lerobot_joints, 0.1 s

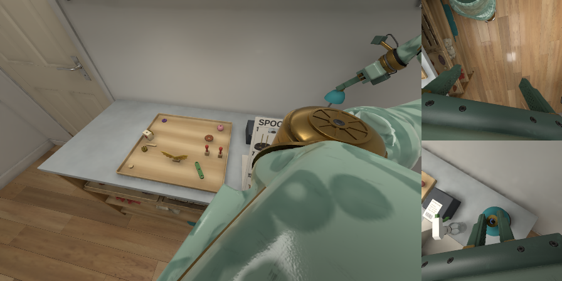R joints 96 133 -77 52 -100 100 -90, -13 -815 274, 50 -20 -84, -36 -93 0, 21. L joints 141 62 -111 127 154 -114 100, 349 264 326, 0 0 -100, 0 100 0, 110. Torso joints 336. Base. Head -55 48. Camera 112 -65 551, 38 -55 -74, -82 -57 0
{"right_j1.pos": 96.4, "right_j2.pos": 133.4, "right_j3.pos": -77.5, "right_j4.pos": 52.5, "right_j5.pos": -99.9, "right_j6.pos": 99.8, "right_j7.pos": -90.3, "right_grip.pos": 19, "left_j1.pos": 140.8, "left_j2.pos": 62.4, "left_j3.pos": -110.9, "left_j4.pos": 127.5, "left_j5.pos": 154.3, "left_j6.pos": -114.1, "left_j7.pos": 99.8, "left_grip.pos": 100, "t1.pos": 336.4, "forward.pos": 0.0, "left.pos": 0.0, "turn_left.pos": 0.0, "pan.pos": -54.9, "tilt.pos": 48.0}

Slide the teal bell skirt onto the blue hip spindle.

{"right_j1.pos": 102.2, "right_j2.pos": 133.9, "right_j3.pos": -81.3, "right_j4.pos": 53.6, "right_j5.pos": -102.2, "right_j6.pos": 97.4, "right_j7.pos": -90.0, "right_grip.pos": 14, "left_j1.pos": 140.8, "left_j2.pos": 62.4, "left_j3.pos": -110.9, "left_j4.pos": 127.5, "left_j5.pos": 154.3, "left_j6.pos": -114.1, "left_j7.pos": 99.8, "left_grip.pos": 100, "t1.pos": 336.2, "forward.pos": 0.0, "left.pos": 0.0, "turn_left.pos": 0.0, "pan.pos": -54.9, "tilt.pos": 48.0}
